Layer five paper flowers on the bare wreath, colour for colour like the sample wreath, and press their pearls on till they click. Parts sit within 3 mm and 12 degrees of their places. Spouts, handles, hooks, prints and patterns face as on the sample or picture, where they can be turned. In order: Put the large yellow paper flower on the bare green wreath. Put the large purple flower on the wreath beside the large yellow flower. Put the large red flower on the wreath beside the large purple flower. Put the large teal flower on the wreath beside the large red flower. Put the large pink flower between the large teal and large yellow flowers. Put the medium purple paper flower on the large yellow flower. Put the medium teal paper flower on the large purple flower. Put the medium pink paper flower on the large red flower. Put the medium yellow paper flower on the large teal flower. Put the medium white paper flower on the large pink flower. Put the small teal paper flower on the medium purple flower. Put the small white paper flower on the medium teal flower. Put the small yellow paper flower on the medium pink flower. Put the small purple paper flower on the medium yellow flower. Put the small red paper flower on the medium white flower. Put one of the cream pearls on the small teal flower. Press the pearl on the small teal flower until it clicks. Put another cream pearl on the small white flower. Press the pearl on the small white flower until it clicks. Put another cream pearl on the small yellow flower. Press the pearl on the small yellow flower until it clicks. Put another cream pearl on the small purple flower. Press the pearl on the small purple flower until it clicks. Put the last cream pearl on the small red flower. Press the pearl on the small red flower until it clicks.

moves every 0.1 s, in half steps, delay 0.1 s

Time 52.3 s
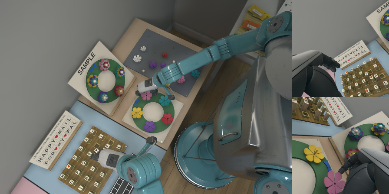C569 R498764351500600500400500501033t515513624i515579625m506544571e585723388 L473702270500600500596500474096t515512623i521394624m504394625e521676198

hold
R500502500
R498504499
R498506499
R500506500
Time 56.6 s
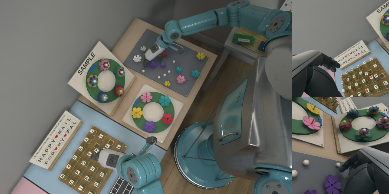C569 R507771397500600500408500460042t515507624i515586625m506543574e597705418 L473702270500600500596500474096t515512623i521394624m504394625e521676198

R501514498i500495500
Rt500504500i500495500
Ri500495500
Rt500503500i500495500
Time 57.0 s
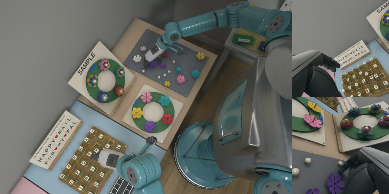C569 R507773397500600500408500460034t515512624i515580625m506543574e597706417 L473702270500600500596500474096t515512623i521394624m504394625e521676198

Rt500504500i500495500
Rt500504500i500495500
Rt500504500i500495500
Rt500499500i500499500
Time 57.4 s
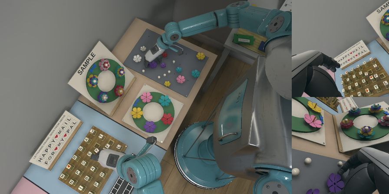C569 R507773397500600500408500460027t515517624i515574626m506543574e597706417 L473702270500600500596500474096t515512623i521394624m504394625e521676198

Rt500502500i500498500m500500499
Rm500500498
R500488500t500504500i500497500
R497474496i500496499m500500498
R492456480500504500500t500504499
R488446458500508500500
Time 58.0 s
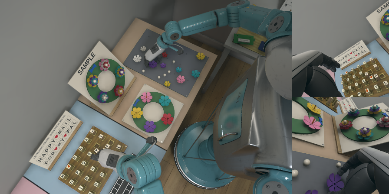C569 R507769396500600500408500461025t515518625i515572625m506544571e597705418 L473702271500600500596500474096t515512623i521394624m504394625e521676198

R479456431500512500500m500500499
R472476409500516500500t500503500
R468490396500518500500
R467496393500520500500
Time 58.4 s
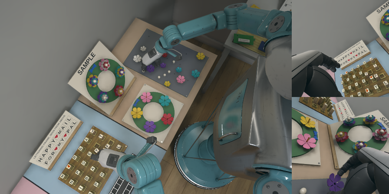C569 R502762381500600500405500470024t515518624i515572625m506544570e591710411 L473702270500600500596500474096t515512623i521394624m504394625e521676198

R469498394500520500500
R468500396500520500500
R468500396500520500500
R468500396500518500500
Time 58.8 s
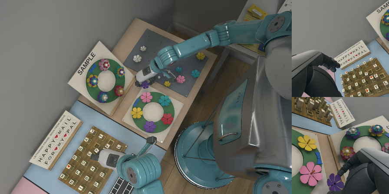C569 R495762358500600500401500484024t515519624i515572625m506543570e581719395 L473702270500600500596500474096t515512623i521394624m504394625e521676198

R470500401500518500500
R473502412499516502500e460508424
R479504426501512503500e469502437
R484506443502510501500
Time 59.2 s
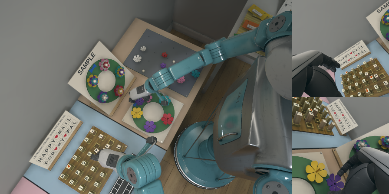C569 R489762339500600500400500496023t515519624i515571625m506543570e573721379 L473702270500600500596500474096t515512623i521394624m504394625e521676198

R490508463500506500500
R494510481500504500500
R496508494
R499504497
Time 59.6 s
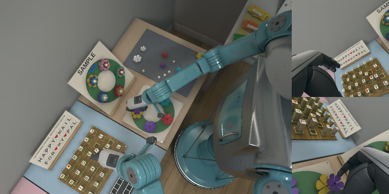C569 R487763332500600500400500501023t515519624i515571625m506543570e571721373 L473702270500600500596500474096t515512623i521394624m504394625e521676198

hold
hold
hold
R500502500
R497506501
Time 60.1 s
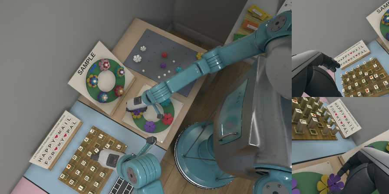C569 R487764332500600500400500501023t515519624i515571625m506543570e571721373 L473702270500600500596500474096t515512623i521394624m504394625e521676198

R498506499
R500506500
R502508501
R499512502
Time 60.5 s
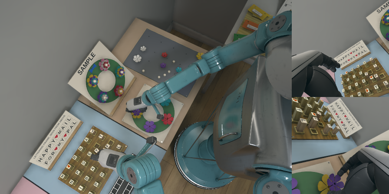C569 R487765332500600500400500501023t515519624i515571625m506543570e571721373 L473702270500600500596500474096t515512623i521394624m504394625e521676198

R500514500
R500512500
R500512500
R500512500
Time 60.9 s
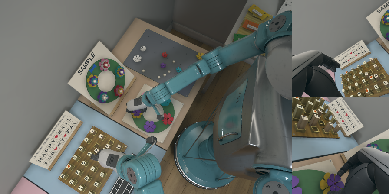C569 R486768332500600500400500501023t515519624i515571625m506543570e572721372 L473702270500600500596500474096t515512623i521394624m504394625e521676198

hold
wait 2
R500500500t500501500i500499500
R500502500t500499500i500501500
hold
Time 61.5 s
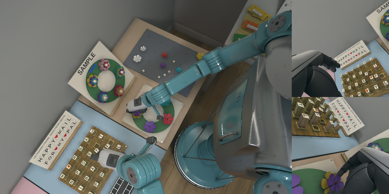C569 R486769332500600500400500501023t515519624i515572625m506543570e572722372 L473702270500600500596500474096t515512623i521394624m504394625e521676198

R500502500t500498500i500502500
R500500500t500497500i500502500
R500496500t500497500i500503500
R502486501t500494500i500507500m500500502
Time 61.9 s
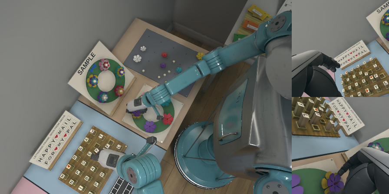C569 R487769332500600500400500501027t515516624i515574625m506543570e572722372 L473702270500600500596500474096t515512623i521394624m504394625e521676198

R508476506500502500500t500496500m500500503
R529468522500508500500i500505500m500500503
R553466536500514500500
R573476551500520500500m500500501
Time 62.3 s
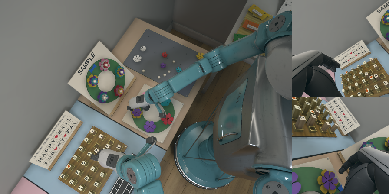C569 R492763336500600500400500506034t515512624i515581625m506543573e577723376 L473702270500600500596500474096t515512623i521394624m504394625e521676198

R584490559500526500500e574518545
R590500562500526500500
R591502564501526498500
R591502564501526498500
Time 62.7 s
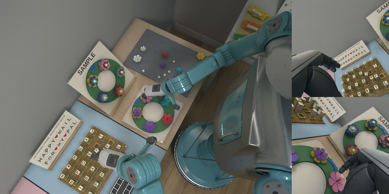C569 R508761346499600500402499522035t515512624i515581625m506543574e589726383 L473702270500600500596500474096t515512623i521394624m504394625e521676198

R592500563501526498500
R592500563501526498500
R591502564500526500500
R589502563500526500500e587476540
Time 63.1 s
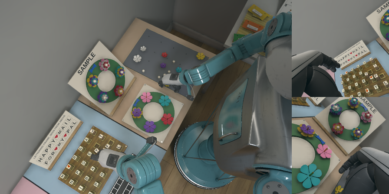C569 R530761361499600500409500542035t515512624i515581625m506543574e613725392 L473702270500600500596500474096t515512623i521394624m504394625e521676198

R590502562501526498500e583468540
R590502562501526498500e584462538
R590504562501526498500e585454537
R583510558501524498500
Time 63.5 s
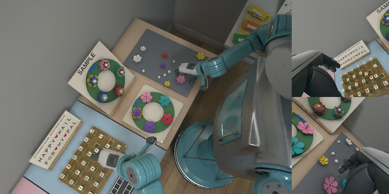C569 R547762373500600500417500556035t515512624i515581625m506543574e626719399 L473702270500600500596500474096t515512623i521394624m504394625e521676198

R573518551501522498500
R553530536500516500500
R533538524500510500500
R516534513
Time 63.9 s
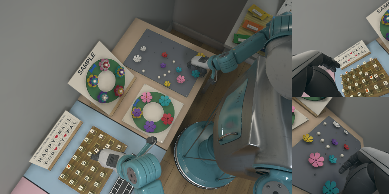C569 R561767383500600500426500568035t515512624i515581625m506543574e642709404 L473702270500600500596500474096t515512623i521394624m504394625e521676198

R504524505
R500512500
hold
hold
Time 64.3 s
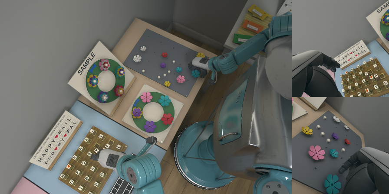C569 R561771383500600500427500568035t515512624i515581625m506543574e642709404 L473702270500600500596500474096t515512623i521394624m504394625e521676198

R500510500t500503500i500497500
R500518500t500505500i500495500
R500514500t500505500i500495500
Rt500504500i500495500
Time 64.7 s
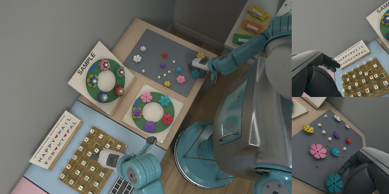C569 R562773383500600500427500568029t515516624i515577625m506543574e642710403 L473702270500600500596500474096t515512623i521394624m504394625e521676198

Rt500504500i500495500
Rt500504500i500496500
Rt500501500i500499500
R500498500t500502500i500499500m500500499
R500488500t500503500i500497500m500500498
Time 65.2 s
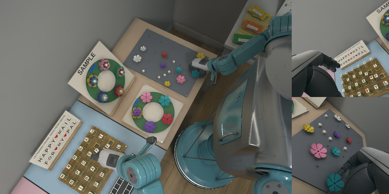C569 R561773383500600500427500568026t515518625i515574625m506543574e642710403 L473702270500600500596500474096t515512623i521394624m504394625e521676198

R497474496m500500497e495496511
R486458484500494500500i500496499
R472448468500490500500t500504499
R454458445500484500500
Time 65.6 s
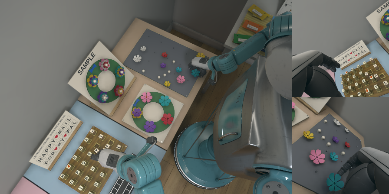C569 R559765380500600500424500565024t515518625i515573625m506543571e639711404 L473702271500600500596500474096t515512623i521394624m504394625e521676198

R438474428500478500500i501497500
R429488419500474500500
R427496418500474500500e421550453
R428500416500474500500e420542455
